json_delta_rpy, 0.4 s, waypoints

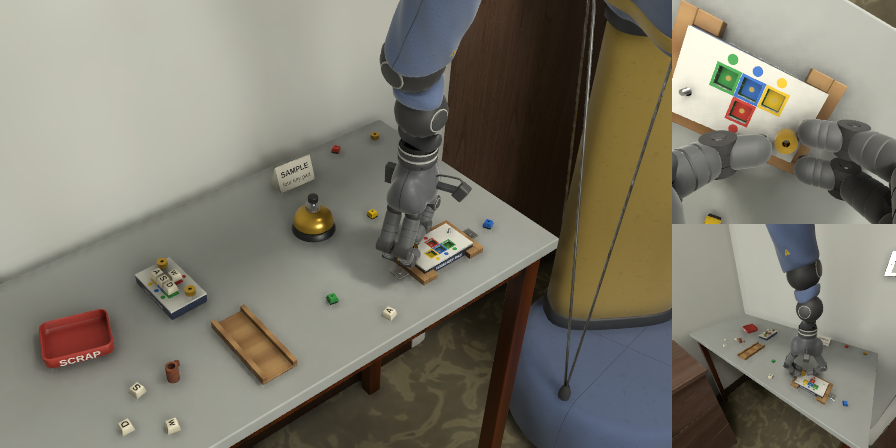R 292 -615 25, -1 0 -100, 83 -56 -1, 17, tips 0 -21 159, 15 19 160, -15 19 160. Camera 1293 -825 919, -77 7 -64, 9 100 0

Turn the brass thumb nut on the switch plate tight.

{"arm": {"position": {"x": 3.5, "y": -5.6, "z": 1.9}, "rotation": {"roll": 0.1, "pitch": -0.3, "yaw": 36.3}, "grip": 0.12, "thumb": {"thumb_x": 0.0, "thumb_y": 0.1, "thumb_z": 0.2}, "index": {"index_x": 0.0, "index_y": 0.7, "index_z": 0.0}, "middle": {"middle_x": 0.0, "middle_y": 0.1, "middle_z": 0.0}}}
